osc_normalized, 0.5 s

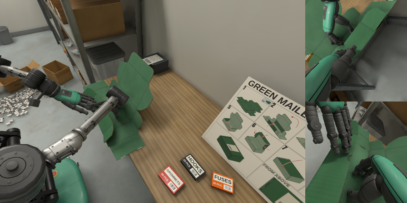R 546 -68 817, 0 0 -100, 19 98 -1, 39, tips 15 20 124, 21 69 124, 4 78 125, -13 77 122, -28 79 109. L 389 19 829, -9 5 -99, -92 38 10, 29, tips 56 -104 74, 26 -140 101, 4 -154 101, -18 -145 98, -40 -123 85. Base. Camera 419 -568 1394, 39 58 -72, 83 -56 1

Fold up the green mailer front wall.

[0.000, 0.000, 0.000, 0.000, 0.000, 0.000, 0.15, -0.005, -0.018, 0.003, 0.000, 0.056, 0.013, -0.002, -0.010, 0.003, 0.000, 0.000, 0.000, 0.000, 0.000, 0.000, -0.010, 0.060, 0.140, -0.002, -0.008, -0.046, 0.71, 0.000, 0.000, 0.000, 0.000, 0.000, 0.000, 0.000, 0.000, 0.000, 0.000, 0.000, 0.000, 0.000, 0.000, 0.000, 0.000, 0.000, 0.000]
